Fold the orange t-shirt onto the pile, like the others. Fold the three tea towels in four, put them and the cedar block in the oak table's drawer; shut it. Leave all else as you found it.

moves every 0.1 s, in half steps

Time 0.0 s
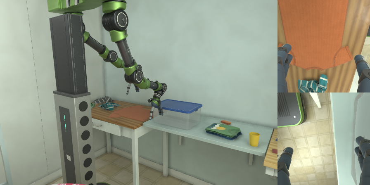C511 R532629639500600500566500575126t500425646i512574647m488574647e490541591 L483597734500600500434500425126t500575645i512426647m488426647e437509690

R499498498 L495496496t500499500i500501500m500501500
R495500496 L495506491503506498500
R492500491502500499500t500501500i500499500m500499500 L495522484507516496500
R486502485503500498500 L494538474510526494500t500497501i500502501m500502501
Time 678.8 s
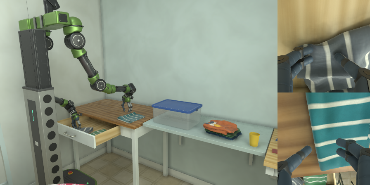C511 R468639716500600500574500433051t500466645i512533646m488534646e416564650 L346680716506600508579500438044t500531646i512470647m488470647e281570674

L521498527508500493500
L521498527508500493500
L521498527508500493500
L520498525509500495500
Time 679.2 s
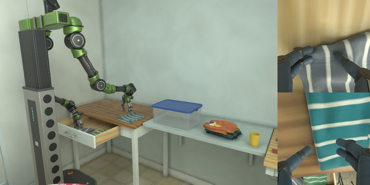C511 R468639716500600500574500433051t500466645i512533646m488534646e416564650 L349679721510599512579499438044t500531646i512470647m488470647e283571676

L521498527507500496500
L521500527506500494500
L519498528508500493500
L517498525509500492500
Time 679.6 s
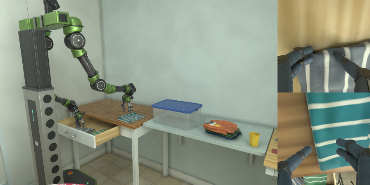C511 R468639716500600500574500433051t500466645i512533646m488534646e416564650 L353679726513598516579499438044t500531646i512470647m488470647e285571678

L516498523509500492500
L511498514
hold
L501500502502500499500
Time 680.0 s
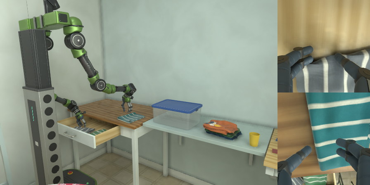C511 R468639716500600500574500433051t500466645i512533646m488534646e416564650 L355679729516597519579499438044t500531646i512470647m488470647e286572679

hold
hold
L499498498
L499492498
L499478498
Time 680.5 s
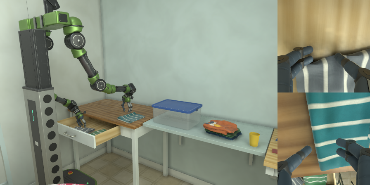C511 R468639716500600500574500433051t500466645i512533646m488534646e416564650 L355679729516597520579499438044t500531646i512470647m488470647e286572679

L495464491498500501500
L488450477494500506500
L477452453487500510500
L463466427480500517500
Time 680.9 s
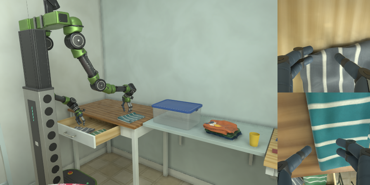C511 R468639716500600500574500433051t500466645i512533646m488534646e416564650 L353671725513598516579499438044t500531646i512470647m488470647e282570675

L457488416476500519500
L461512423477500521500
L471532443481500516500
L482544466485500514500
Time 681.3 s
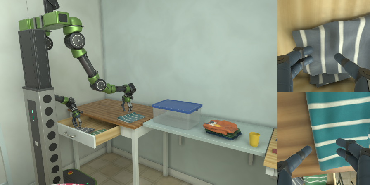C511 R468639716500600500574500433051t500466645i512533646m488534646e416564650 L347674712503600504579500438044t500531646i512470647m488470647e278569674

L492546484
L496542493
L498532497497500502500
L499520498
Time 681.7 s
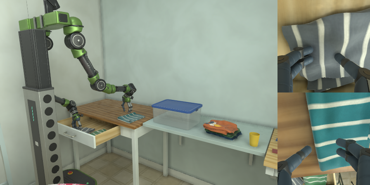C511 R468639716500600500574500433051t500466645i512533646m488534646e416564650 L346680711499600500579501438044t500531646i512470647m488470647e281571677

L502510503
L505504513500502500500
L508504521502504499500
L512502528502506499500
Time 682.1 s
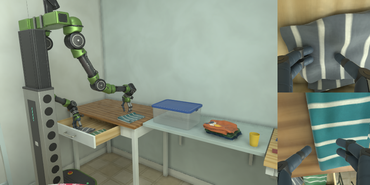C511 R468639716500600500574500433051t500466645i512533646m488534646e416564650 L347681713499600500578501437044t500531646i512470646m488471646e283571678

L513502530m500499500
L513502530500506500500i500501500
L513502530502506496500t500500499
L512502528508506493500m500498501
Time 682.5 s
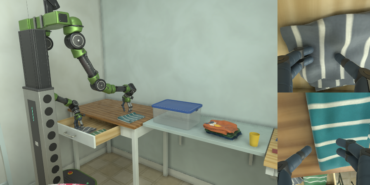C511 R468639716500600500574500433051t500466645i512533646m488534646e416564650 L349681718500600501576501435043t500531645i512471646m488471646e287572681

L512502528511506491500
L512502528513506490500i500499500
L512502528512506488500
L512502528512506488500m500497501
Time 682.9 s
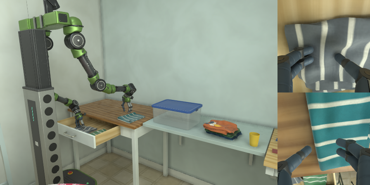C511 R468639716500600500574500433051t500466645i512533646m488534646e416564650 L352681722505600507574501433043t500531645i512470646m488471646e288572681

L511504526512506488500
L509504527514506489500t500500501m500496502
L509504527514506489500
L510504529514506489500
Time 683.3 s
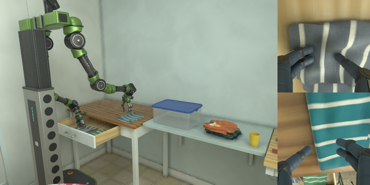C511 R468639716500600500574500433051t500466645i512533646m488534646e416564650 L354681727510598514572502430043t500532646i512470646m488472646e288572681

L509504523510504489500m500494502
L508504516
L502504508502502496500m500493503
hold
